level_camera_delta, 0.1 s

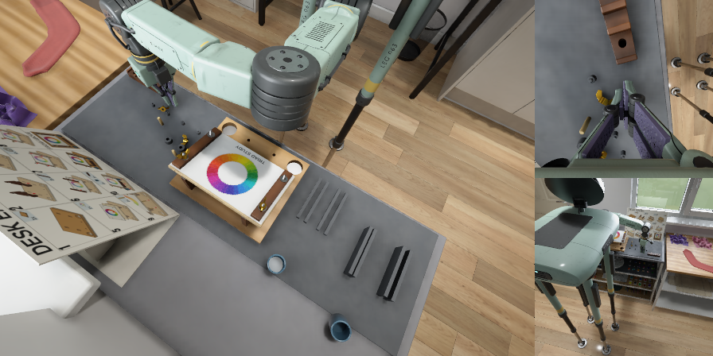R -253 570 471, 0 100 0, 74 0 67, 0. Base. Camera 1375, 4 92 38, 100 -5 0

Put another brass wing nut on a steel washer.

R491501492500500500501
